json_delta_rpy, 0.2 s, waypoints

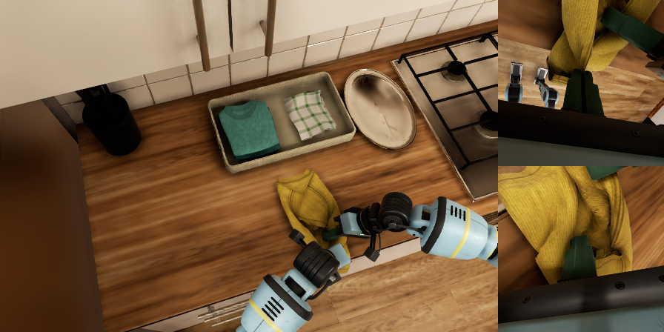R 640 37 927, 11 60 -79, 14 78 61, 0. L 563 68 966, 6 -37 -93, 16 -91 37, 2. Base. Camera 448 320 1944, 40 -13 -91, -29 -96 1

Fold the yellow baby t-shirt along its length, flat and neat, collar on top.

{"right": {"position": {"x": 0.1, "y": 0.0, "z": -1.1}, "rotation": {"roll": -0.1, "pitch": 0.0, "yaw": 0.0}}, "left": {"position": {"x": 0.5, "y": 4.9, "z": -1.9}, "rotation": {"roll": 1.1, "pitch": 0.2, "yaw": -0.5}, "grip": 0.00}, "base": {"forward": 0.1, "left": 0.0, "turn_left": 0.0}}
